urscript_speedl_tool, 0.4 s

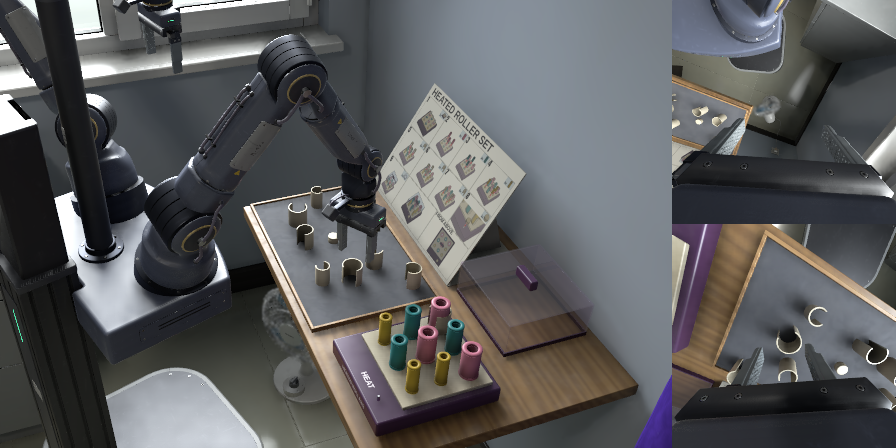R 64 1063 1318, 0 100 0, -81 0 58, 59. L -369 791 1655, 0 100 0, -62 0 78, 110. Base. Camera 1161, 1 60 80, 100 -2 0

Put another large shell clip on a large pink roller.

speedl(in_tool([-0.003, 0.017, 0.035, -0.01, -0.01, -0.07]), a=5) # right
rq_move(119) # right
speedl(in_tool([0.000, 0.000, 0.000, 0.00, 0.00, 0.00]), a=5) # left
rq_move(0) # left
set_base([0.000, 0.000, 0.000])
